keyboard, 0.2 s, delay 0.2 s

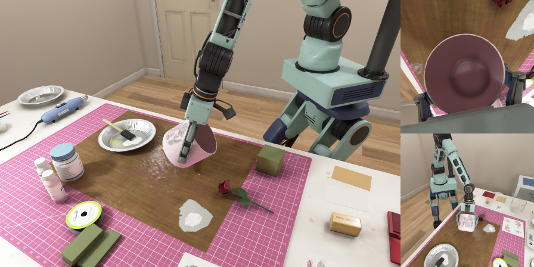R -57 467 614, -31 95 7, -16 2 -99, 124. Camera 553, -2 57 82, 100 4 0

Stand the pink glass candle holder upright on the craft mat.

> d1 f1 s1 k1 l8 x12
